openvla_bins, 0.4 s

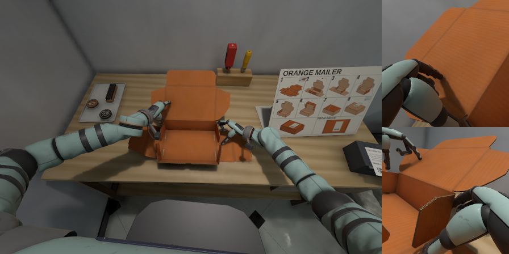R 125 25 728, -73 39 56, -38 -91 13, 61, tips 17 -12 103, 11 85 104, 5 37 62. L -111 -59 692, 19 16 97, -38 92 -8, 61, tips 12 11 103, 13 -90 103, 5 -37 62. Base. Head 5 52. Camera 654, -1 -55 -84

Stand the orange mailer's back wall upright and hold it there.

128 128 128 128 128 128 195 131 127 129 129 128 128 128 128 128 104 138 122 125 127 129 193 128 128 128 128 131 129 128 128 128 128 128 128 128 128
